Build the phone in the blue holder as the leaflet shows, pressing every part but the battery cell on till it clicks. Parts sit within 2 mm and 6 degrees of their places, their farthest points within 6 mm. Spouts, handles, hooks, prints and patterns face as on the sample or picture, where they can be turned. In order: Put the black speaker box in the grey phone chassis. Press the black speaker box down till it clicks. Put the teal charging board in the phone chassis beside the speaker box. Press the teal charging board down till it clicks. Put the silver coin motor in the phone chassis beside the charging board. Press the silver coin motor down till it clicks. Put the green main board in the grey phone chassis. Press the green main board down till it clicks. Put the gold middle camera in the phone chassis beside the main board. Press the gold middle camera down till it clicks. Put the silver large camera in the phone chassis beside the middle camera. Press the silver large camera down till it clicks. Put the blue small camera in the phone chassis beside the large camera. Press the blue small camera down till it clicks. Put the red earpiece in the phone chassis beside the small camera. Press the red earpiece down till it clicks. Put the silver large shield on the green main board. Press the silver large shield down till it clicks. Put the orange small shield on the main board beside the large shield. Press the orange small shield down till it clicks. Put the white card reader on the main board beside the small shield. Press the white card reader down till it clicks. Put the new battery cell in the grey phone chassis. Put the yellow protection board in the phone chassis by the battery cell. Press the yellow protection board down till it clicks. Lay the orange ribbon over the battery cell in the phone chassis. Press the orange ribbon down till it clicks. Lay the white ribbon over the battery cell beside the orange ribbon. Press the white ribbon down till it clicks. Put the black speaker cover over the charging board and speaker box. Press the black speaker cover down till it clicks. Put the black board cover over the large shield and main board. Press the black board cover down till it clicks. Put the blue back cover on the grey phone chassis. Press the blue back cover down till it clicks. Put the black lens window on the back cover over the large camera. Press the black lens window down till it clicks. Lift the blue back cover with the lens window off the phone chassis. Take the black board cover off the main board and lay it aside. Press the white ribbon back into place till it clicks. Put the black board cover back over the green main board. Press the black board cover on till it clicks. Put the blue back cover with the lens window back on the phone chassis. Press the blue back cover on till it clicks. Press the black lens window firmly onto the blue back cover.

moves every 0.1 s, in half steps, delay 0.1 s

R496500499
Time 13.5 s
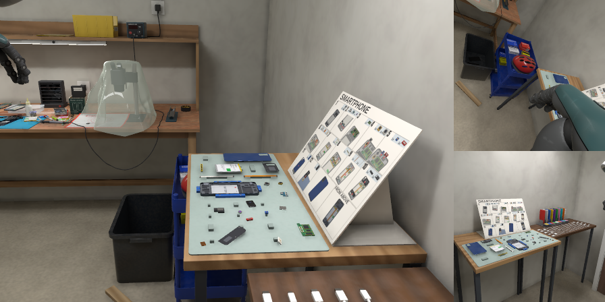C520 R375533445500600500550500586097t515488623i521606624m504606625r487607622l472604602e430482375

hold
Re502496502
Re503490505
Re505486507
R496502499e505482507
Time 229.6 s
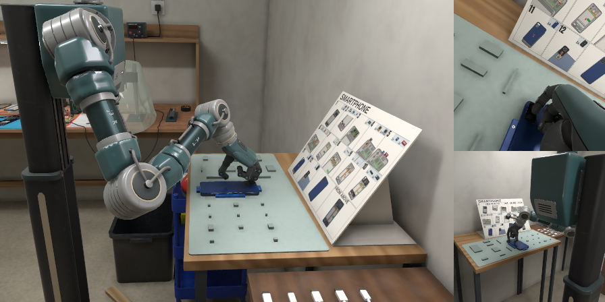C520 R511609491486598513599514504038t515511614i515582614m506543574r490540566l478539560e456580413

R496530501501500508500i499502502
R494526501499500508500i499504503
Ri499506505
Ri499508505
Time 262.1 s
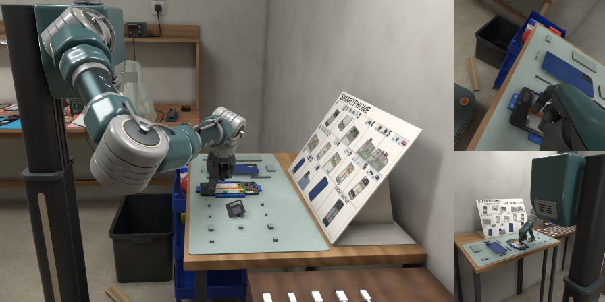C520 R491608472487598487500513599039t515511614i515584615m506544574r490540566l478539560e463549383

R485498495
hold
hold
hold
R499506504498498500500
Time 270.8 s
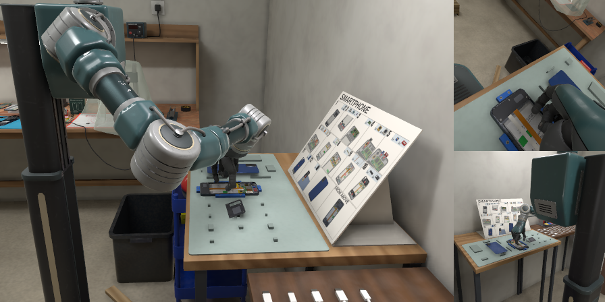C520 R500608480496599488449508585039t515510614i515583615m506544574r490540566l478539559e475554397

R504500503502414500500
R504500503502414500500
R504500501504414501500
R504502501504416503500
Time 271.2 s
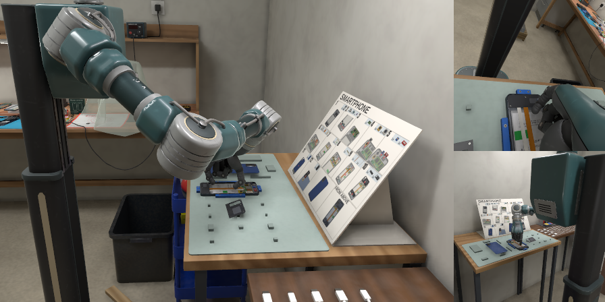C520 R501608480502599489409506541039t515510614i515583615m506544574r490540566l478539559e484554408

R502504502502422502500e538478548
R502502502500440502500e536466535
R502500500500460500500e531464522
R500500500500480500500
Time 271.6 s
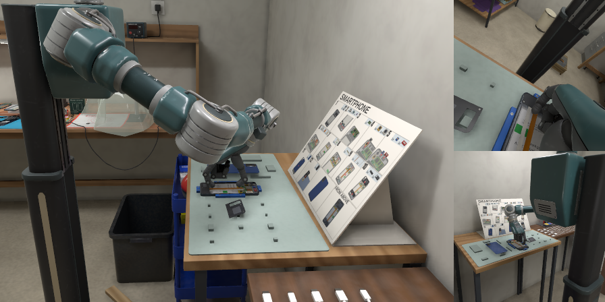C520 R502608480505600492400504494039t515510614i515583615m506544574r490540566l478539559e491550417

R498500502500492500500
hold
hold
R498506502
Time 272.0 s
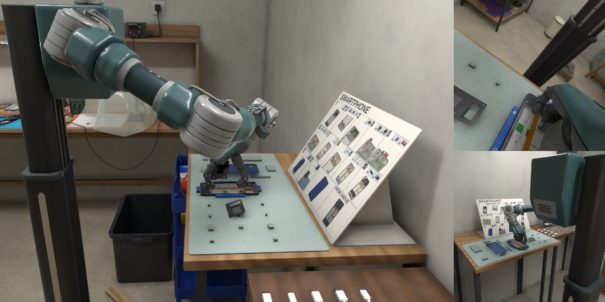C520 R502608480505600493401504487039t515510614i515583615m506544574r490540566l478539559e493547419

R498510502
R498514502
R500514502
hold
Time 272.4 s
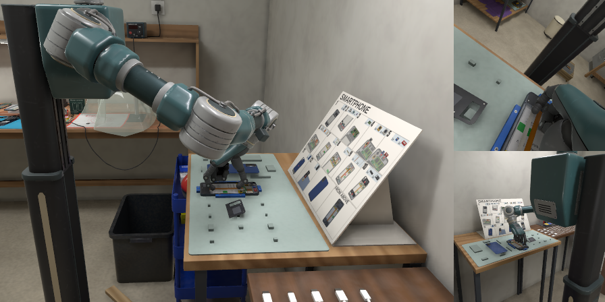C520 R502610480505600493401504488039t515510614i515583614m506544574r490540566l478539559e493548419

Ri500501501
R500508500
hold
hold
R498508502500504498500i499501502
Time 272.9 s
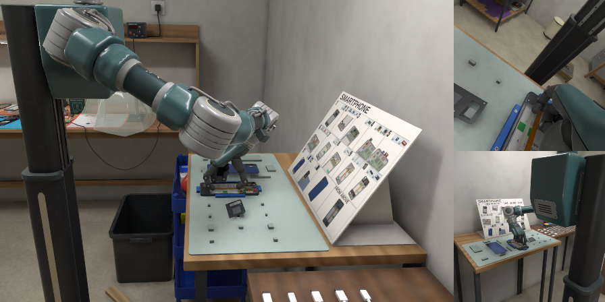C520 R502610480504600493401503487039t515510614i515583614m506544574r490540566l478539559e493548420

R498510502500506498500
R500510502500506498500
hold
Rt500500501i499502503
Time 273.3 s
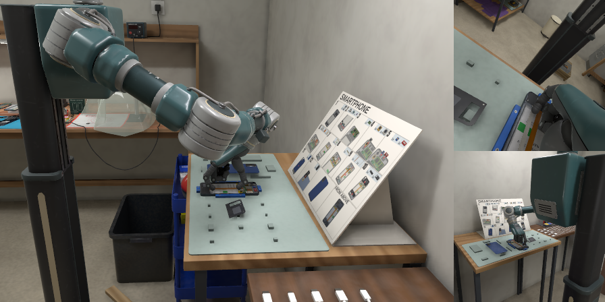C520 R502611480503600492401503490039t515510614i516583614m506544574r490540566l478539559e493549419

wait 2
R500512502500506498500i498502502
R500514502500510500500
R500514502500510500500
hold
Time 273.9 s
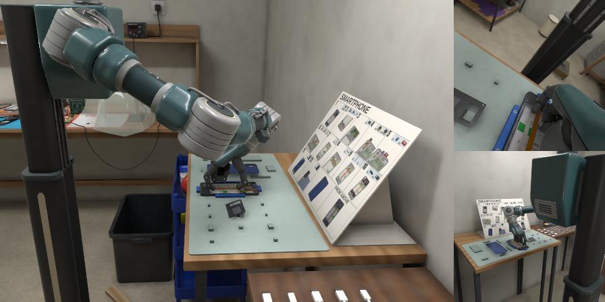C520 R502610480502600492400502493038t514511614i516583615m506544574r490540566l478539559e493549419

hold
hold
hold
Rt501499500
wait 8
Rt501499501
